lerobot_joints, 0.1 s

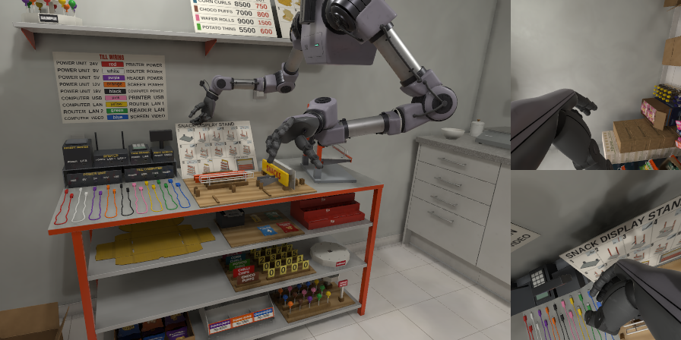R joints -2 50 95 50 -62 137, 512 -528 307, 75 46 -48, -18 -55 -82, 23, tips 15 28 124, 22 65 125, 5 66 125, -11 40 66, -27 38 60. L joints -48 11 128 -70 -54 31, 235 435 354, 5 86 -51, -98 -6 -21, 96, tips 15 12 123, 26 -105 124, 5 -106 125, -16 -106 122, -40 -102 103. Torso joints 717. Base. Camera 432 1155 555, -14 -95 -29, -99 14 2
{"right_j1.pos": -2.3, "right_j2.pos": 49.8, "right_j3.pos": 95.1, "right_j4.pos": 50.2, "right_j5.pos": -61.6, "right_j6.pos": 137.4, "right_grip.pos": 24, "right_thumb_x.pos": 14.7, "right_thumb_y.pos": 27.9, "right_thumb_z.pos": 124.1, "right_index_x.pos": 22.1, "right_index_y.pos": 65.4, "right_index_z.pos": 125.1, "right_middle_x.pos": 5.0, "right_middle_y.pos": 65.8, "right_middle_z.pos": 125.2, "right_ring_x.pos": -11.3, "right_ring_y.pos": 39.8, "right_ring_z.pos": 65.8, "right_little_x.pos": -27.1, "right_little_y.pos": 37.8, "right_little_z.pos": 59.7, "left_j1.pos": -47.8, "left_j2.pos": 11.1, "left_j3.pos": 127.9, "left_j4.pos": -69.7, "left_j5.pos": -54.4, "left_j6.pos": 31.1, "left_grip.pos": 100, "left_thumb_x.pos": 15.1, "left_thumb_y.pos": 12.0, "left_thumb_z.pos": 123.1, "left_index_x.pos": 25.9, "left_index_y.pos": -105.4, "left_index_z.pos": 124.4, "left_middle_x.pos": 5.0, "left_middle_y.pos": -106.2, "left_middle_z.pos": 125.3, "left_ring_x.pos": -16.1, "left_ring_y.pos": -106.3, "left_ring_z.pos": 121.7, "left_little_x.pos": -39.7, "left_little_y.pos": -102.0, "left_little_z.pos": 103.2, "t1.pos": 716.5, "forward.pos": 0.0, "left.pos": 0.0, "turn_left.pos": 0.0}

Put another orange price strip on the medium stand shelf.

{"right_j1.pos": -2.5, "right_j2.pos": 49.4, "right_j3.pos": 94.7, "right_j4.pos": 49.7, "right_j5.pos": -61.6, "right_j6.pos": 136.5, "right_grip.pos": 24, "right_thumb_x.pos": 14.6, "right_thumb_y.pos": 27.6, "right_thumb_z.pos": 124.1, "right_index_x.pos": 22.0, "right_index_y.pos": 65.6, "right_index_z.pos": 124.8, "right_middle_x.pos": 5.0, "right_middle_y.pos": 66.0, "right_middle_z.pos": 125.2, "right_ring_x.pos": -11.3, "right_ring_y.pos": 39.8, "right_ring_z.pos": 65.9, "right_little_x.pos": -27.1, "right_little_y.pos": 37.7, "right_little_z.pos": 59.7, "left_j1.pos": -47.9, "left_j2.pos": 11.1, "left_j3.pos": 127.9, "left_j4.pos": -69.8, "left_j5.pos": -54.5, "left_j6.pos": 31.2, "left_grip.pos": 100, "left_thumb_x.pos": 15.0, "left_thumb_y.pos": 12.0, "left_thumb_z.pos": 123.1, "left_index_x.pos": 25.9, "left_index_y.pos": -105.4, "left_index_z.pos": 124.4, "left_middle_x.pos": 5.0, "left_middle_y.pos": -106.2, "left_middle_z.pos": 125.3, "left_ring_x.pos": -16.1, "left_ring_y.pos": -106.3, "left_ring_z.pos": 121.7, "left_little_x.pos": -39.7, "left_little_y.pos": -102.0, "left_little_z.pos": 103.2, "t1.pos": 716.4, "forward.pos": 0.1, "left.pos": 0.0, "turn_left.pos": 0.0}
